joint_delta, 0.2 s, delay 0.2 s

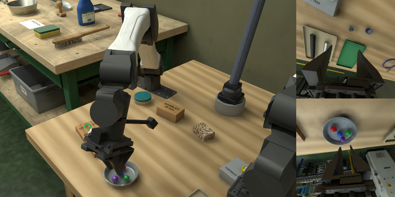R joints 30 42 63 54 98 27, 493 -51 53, 38 6 -92, -4 100 4, 26. L joints 0 26 75 80 89 1, 397 294 111, -2 -2 -100, -1 100 -2, 75. Camera 855 367 599, -64 -55 -53, -66 76 0

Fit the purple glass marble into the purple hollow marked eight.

R501512499505505513500
